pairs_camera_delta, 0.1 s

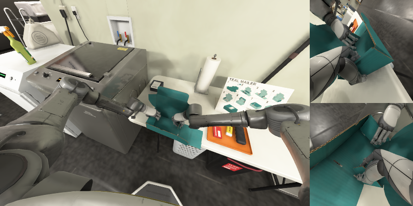R 191 174 805, 26 63 73, -88 -14 44, 0, tips 17 41 134, 23 56 131, 4 52 125, -11 105 133. L -15 121 855, 11 44 89, -97 -12 19, 40, tips 15 -31 134, 25 -90 135, 7 -84 135, -11 -81 132. Base. Head 11 46. Camera 1467, 0 -69 -72

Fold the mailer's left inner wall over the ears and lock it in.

R: position x=+1 y=+5 z=+3 rotation rx=-0.7 ry=+0.2 rz=-0.4 thumb thumb_x=+6 thumb_y=+28 thumb_z=-12 index index_x=+0 index_y=-8 index_z=-4 middle middle_x=+2 middle_y=-6 middle_z=-4 ring ring_x=+0 ring_y=-1 ring_z=+0 | L: position x=-1 y=+0 z=+1 rotation rx=-0.1 ry=-0.1 rz=+0.0 grip=-29 thumb thumb_x=+2 thumb_y=-23 thumb_z=-8 index index_x=-1 index_y=+16 index_z=-1 middle middle_x=-1 middle_y=+8 middle_z=-2 ring ring_x=+0 ring_y=+2 ring_z=-1 | base forward=+0 left=+0 turn_left=+0.0
